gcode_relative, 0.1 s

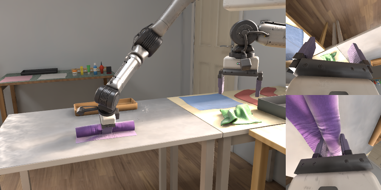R 374 -549 29, -37 -34 -87, -64 -58 50, 36. L 377 -45 226, 0 0 -100, 0 -100 0, 94. Base. Camera 1174 11 409, -87 -42 -25, -43 90 -2

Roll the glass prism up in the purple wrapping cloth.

T1 G91 G1 X-0.1 Y0.0 Z0.0 A0.2 B-0.3 C0.0 S30.3
